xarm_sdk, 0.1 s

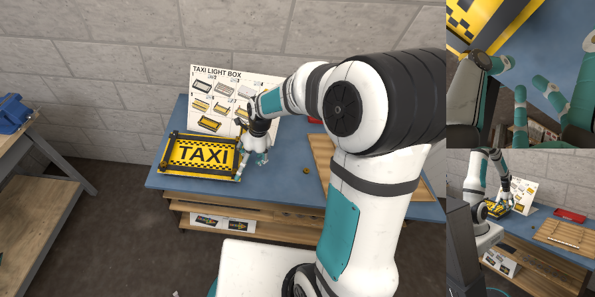R 495 150 115, 0 -1 -100, -12 -99 1, 34, tips 0 -25 147, 113 -37 129, 15 20 146, -15 20 146, -113 -37 129. Base. Head 8 53. Camera 15 198 796, 59 8 -80, 14 -99 0
arm.set_servo_cartesian([495.5, 150.2, 115.3, 179.6, 0.0, -7.1])
arm.set_gripper_position(184)
arm.move_thumb(0.0, -25.4, 146.9)
arm.move_index(112.5, -36.8, 129.4)
arm.move_middle(14.8, 19.9, 146.1)
arm.move_ring(-14.9, 20.3, 146.2)
arm.move_little(-112.7, -37.0, 129.2)
base.move(0.0, 0.0, 0.0)
head.move(8.0, 53.1)

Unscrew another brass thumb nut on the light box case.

arm.set_servo_cartesian([487.7, 194.4, 114.1, 180.0, 0.2, -9.7])
arm.set_gripper_position(187)
arm.move_thumb(0.0, -25.4, 146.5)
arm.move_index(112.9, -37.0, 129.4)
arm.move_middle(15.1, 20.1, 146.3)
arm.move_ring(-15.0, 20.7, 146.3)
arm.move_little(-112.7, -37.1, 129.4)
base.move(-0.1, 0.1, 0.0)
head.move(7.9, 53.1)
